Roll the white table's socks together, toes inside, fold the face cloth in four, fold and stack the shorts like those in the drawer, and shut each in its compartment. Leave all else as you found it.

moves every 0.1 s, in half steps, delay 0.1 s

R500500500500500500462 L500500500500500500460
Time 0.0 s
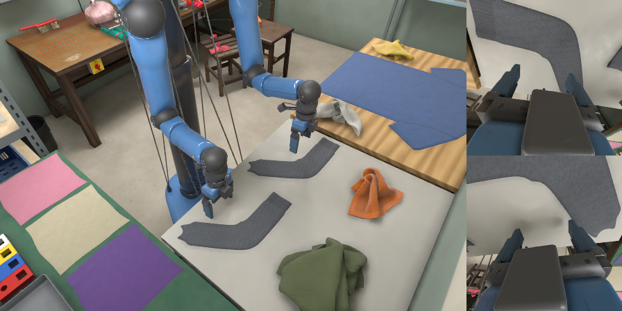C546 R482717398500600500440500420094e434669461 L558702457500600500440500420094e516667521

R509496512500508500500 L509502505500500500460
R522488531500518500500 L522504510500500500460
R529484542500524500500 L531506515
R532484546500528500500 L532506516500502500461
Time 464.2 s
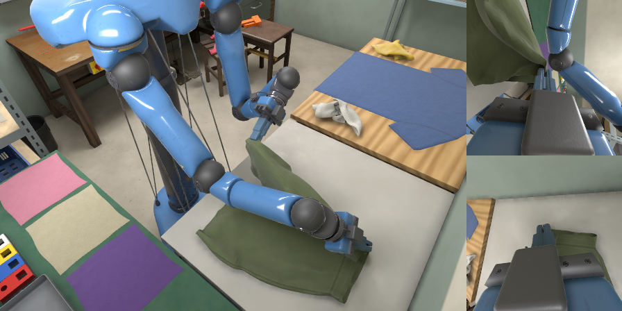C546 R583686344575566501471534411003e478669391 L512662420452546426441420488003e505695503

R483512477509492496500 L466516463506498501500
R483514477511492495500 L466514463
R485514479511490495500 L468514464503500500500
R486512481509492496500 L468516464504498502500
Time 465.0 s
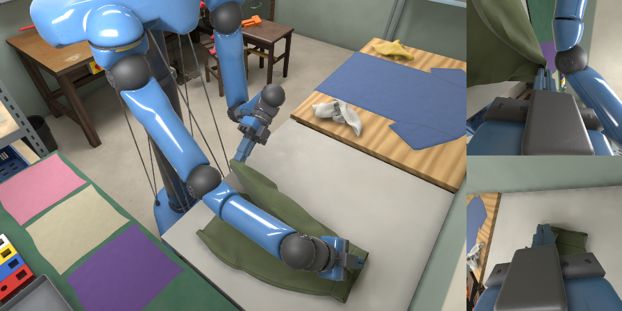C546 R577693336577561517482546413003e475665382 L499670404452550428443420482003e500695499

R491518487505496496500 L473526470504500502500
R491518487 L473526470502500503500
R489518485503496498500 L472526469502498503500
R491518487503496498500 L470526470504498502500
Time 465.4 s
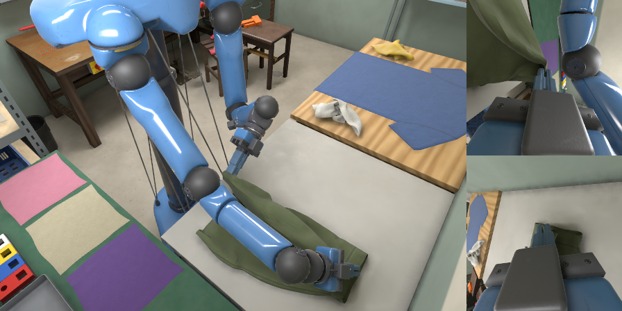C546 R575697332578559520486549414003e474663379 L493676397452552429444420479003e498694498

R492518489 L474528472504498502500
R493518490 L475532473502498503500
R493518490499500498500 L477532475501496502500
R494520492 L477532475503496500500
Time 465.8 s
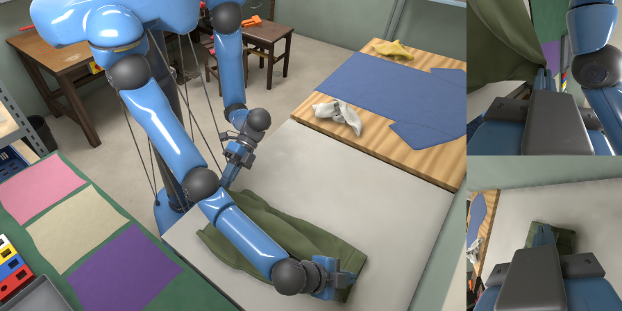C546 R573701330578558523488550414003e474661376 L487683390452553430446419476003e496694497

R494518492 L475532473503496500500
R493518490 L475532473501496502500
R493518490499500498500 L475532473501496502500
R494518492 L478534474503496500500
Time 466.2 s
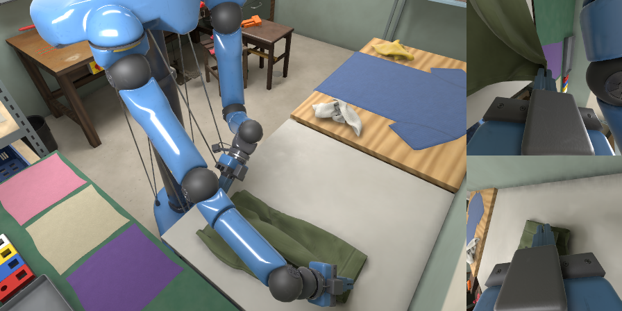C546 R571706328579558522488550414003e474659375 L481690384454554429447419474003e495694496

R492518493 L479536475504498502500
R494518495 L478538477504498502500
R496518495 L478540477504498499500
R496516495498500501500 L479538478504498499500
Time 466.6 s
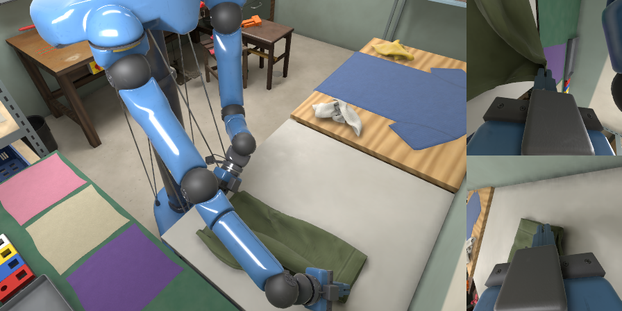C546 R570710326579557522488549414003e474657373 L476699378455555430448420470003e493694494

R495518494 L481538477504496502500
R495516494498502501500 L481540477504496502500
R496514495 L484538482504498499500
R499514498 L488536487503498498500
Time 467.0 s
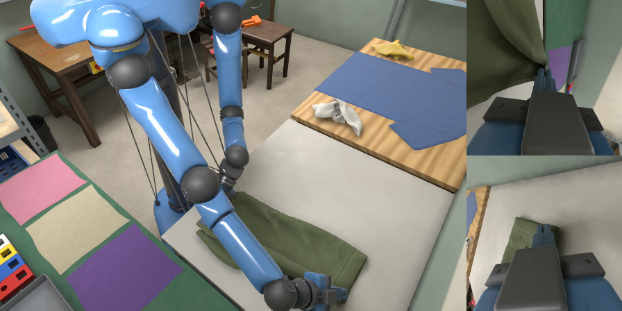C546 R569714325579558521487548413003e475654371 L472708373456557431449421467003e492693491

R499510498498502501500 L489536488503496498500
R497510500 L490532490503496498500
R497506500 L492518496
L497506500
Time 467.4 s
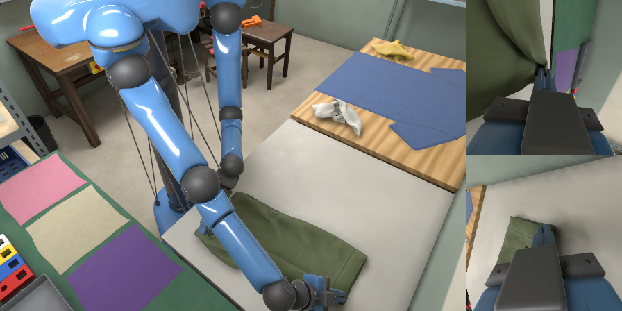C546 R569717324579559519486547413003e476652370 L470716370459560431449422464003e491692489

hold
R501500502
hold
hold
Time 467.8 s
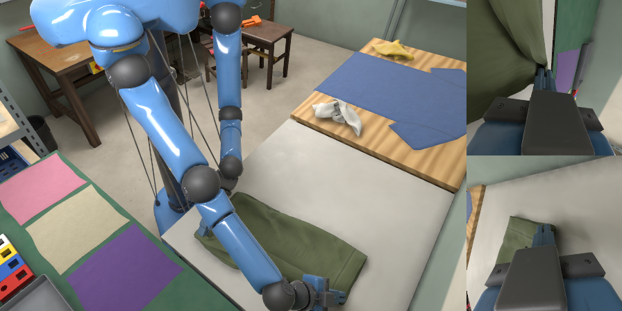C546 R569717324579559519486548413003e476651370 L469717370459560431448423463003e491692489

R500498500500500500527 L498500501502500499533
L498502501
R499498498
hold
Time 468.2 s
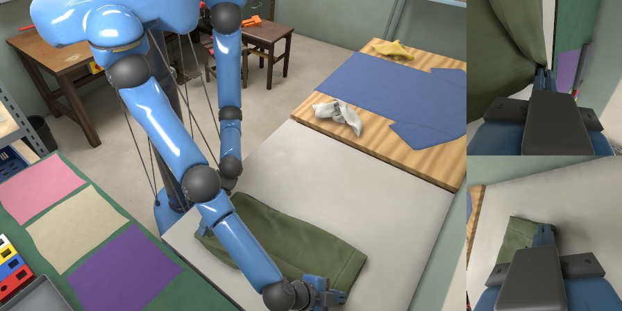C546 R569717324579559519486548413003e476651370 L469717370459561432448423463011e491692489

hold
R499498498 L501498502
R490488490 L504482505
R479474481 L506464508499502498500
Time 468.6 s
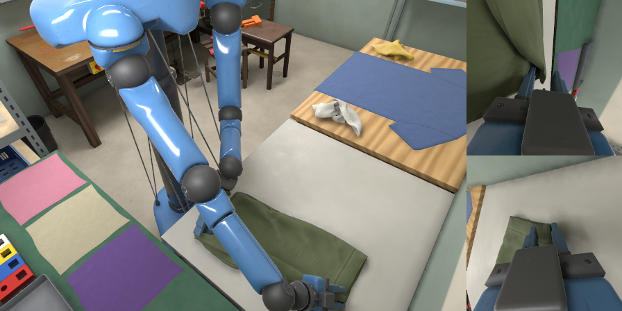C546 R568717324579559519486548413030e476650369 L469717370459561432448423463036e491692489

R474462482498502501500 L513458518499502496500
R478454487496504501500 L523460528501502494500
R478452491494504502500 L526460533501504494500
R481454491496504501500 L527462530499504496500
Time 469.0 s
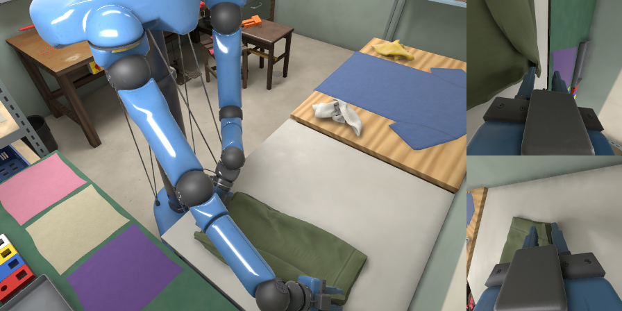C546 R563708319578560517484545412030e469662374 L473707375460562432445425464036e492693492

R488472494497502500500 L516478518500502497500
R496492498
hold
hold
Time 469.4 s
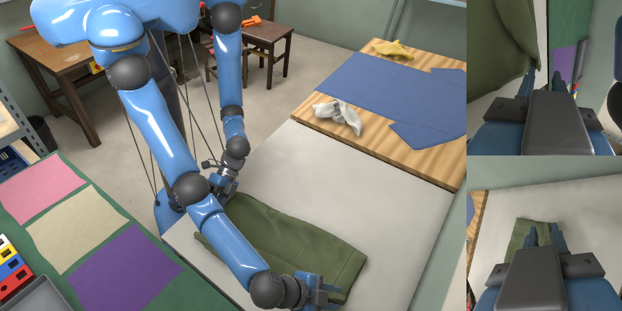C546 R561703318578560514483544412030e468664374 L476703378460563433443426465036e493693493

R489488498499512506522 L528488524498510491516
R474478499498522511500 L557476550499520481500
R471474501499524513500 L567474557500522480500
R473472500499524513500 L566474556499522481500
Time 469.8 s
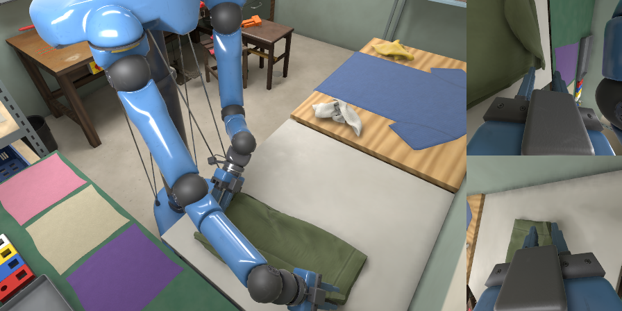C546 R558701318577564508473542413031e466669378 L482701383460565436436430469036e494694494

R472474499499524513500 L565474554497522480500
R470476497499526513500 L566476553499522478500
R469476498499526513500 L567476555502522479500
R468476501499524513500 L565476551500522480500
